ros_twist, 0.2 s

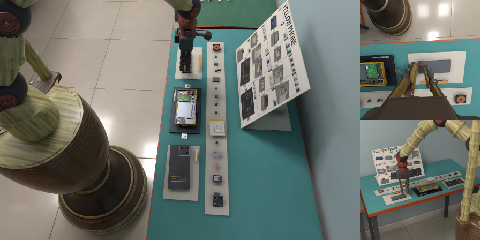R 466 423 53, -6 -1 -100, -12 99 0, 21. Base. Camera 612 -294 835, -13 49 -86, 98 19 -3

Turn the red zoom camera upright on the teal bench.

twist: {linear: {x: -0.003, y: -0.002, z: -0.010}, angular: {x: 0.00, y: 0.00, z: 0.00}}
gripper: {position: 0.021}
cmd_vel: {linear: {x: 0.000, y: 0.000}, angular: {z: 0.00}}
